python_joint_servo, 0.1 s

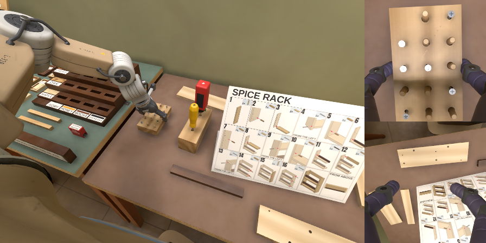R joints 149 34 -121 117 -74 43 76, 327 -261 333, 0 0 -100, 0 100 0, 70, tips 0 -44 146, 0 43 147. L joints 95 52 -126 93 -43 -17 -131, 476 418 35, 38 7 -92, 18 -98 -1, 82, tips 0 52 146, 0 -47 147. Torso joints 498. Base. Camera 90 42 586, 57 35 -74, 52 -86 0
right.servo_j([2.601, 0.587, -2.104, 2.036, -1.297, 0.759, 1.327])
right.gripper.move(0.070)
right.move_thumb(0.000, -0.044, 0.146)
right.move_index(0.000, 0.043, 0.147)
left.servo_j([1.662, 0.908, -2.191, 1.622, -0.752, -0.292, -2.294])
left.gripper.move(0.082)
left.move_thumb(0.000, 0.052, 0.146)
left.move_index(0.000, -0.047, 0.147)
torso.move(0.498)
base.move(0.000, 0.000, 0.000)

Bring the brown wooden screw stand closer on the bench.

right.move_thumb(0.000, -0.044, 0.145)
left.servo_j([1.645, 0.904, -2.192, 1.612, -0.733, -0.297, -2.300])
left.gripper.move(0.067)
left.move_thumb(0.000, 0.006, 0.136)
left.move_index(0.000, 0.016, 0.121)
base.move(0.000, 0.000, 0.001)
